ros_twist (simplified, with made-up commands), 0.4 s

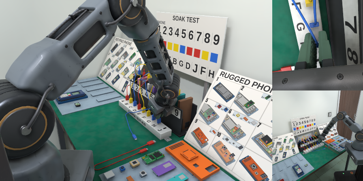R 500 -295 879, 52 13 -85, 54 -81 21, 8. Base. Camera -269 -231 1307, 92 3 -39, 3 -100 0

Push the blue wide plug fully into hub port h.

twist: {linear: {x: 0.001, y: 0.000, z: -0.018}, angular: {x: 0.00, y: 0.00, z: 0.00}}
gripper: {position: 0.009}
cmd_vel: {linear: {x: 0.000, y: 0.000}, angular: {z: 0.000}}
